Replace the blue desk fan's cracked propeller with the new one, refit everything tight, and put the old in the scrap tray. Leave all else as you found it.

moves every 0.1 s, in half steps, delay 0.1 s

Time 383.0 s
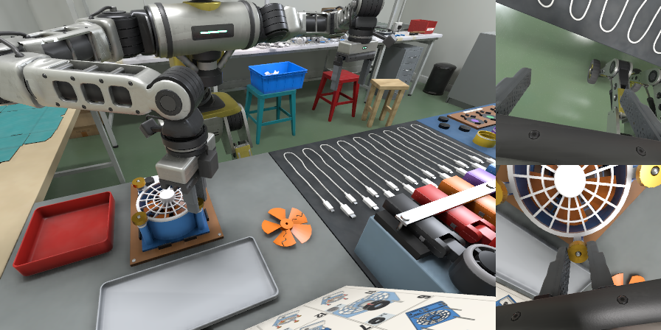C537 R476584331501600500541500591022e405526345 L580564441500600500412500453110e582530511

R498500501501620502500
R498500501501622502500
R498500501501622502500
R498500501499622503500
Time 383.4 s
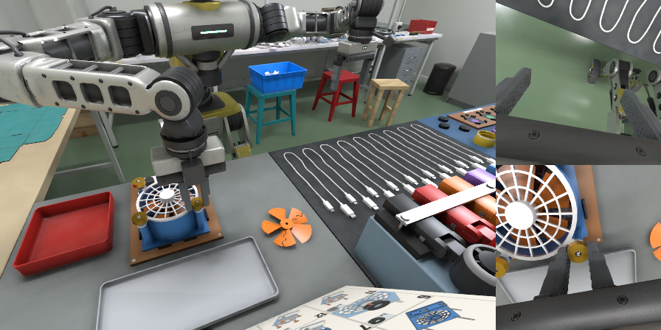C537 R476584331501600500597499526022e405526345 L580564441500600500412500453110e582530511

R498500501499622503500e502496499
R499500503501622502500
R499500503501622502500
R499500503501614502500
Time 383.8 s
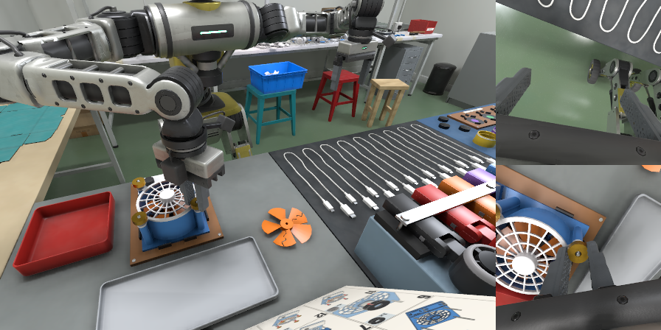C537 R476584331500600500580499440022e405526346 L580565441500600500412500453110e582530511

R500500500501572502500
hold
R500500500500504500500
hold
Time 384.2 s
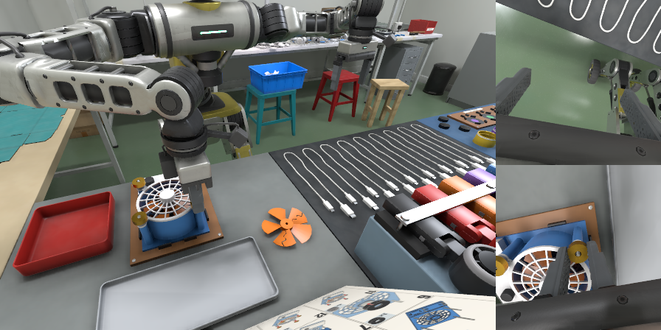C537 R476584331500600500538500407022e405526345 L580564441500600500412500453110e582530511

hold
R500500500500488500514
R500500500500470500509
R500500500502434499500
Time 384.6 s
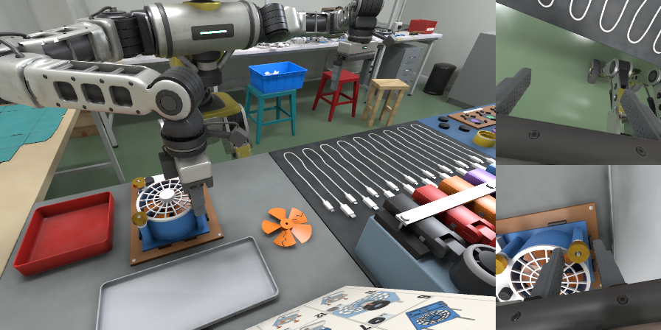C537 R476584331500600500543500410036e405526345 L580564441500600500412500453110e582530511

R500500500502400499500e502492499
R500500500500382500500
R500498500500378500500
R500500500500378500500
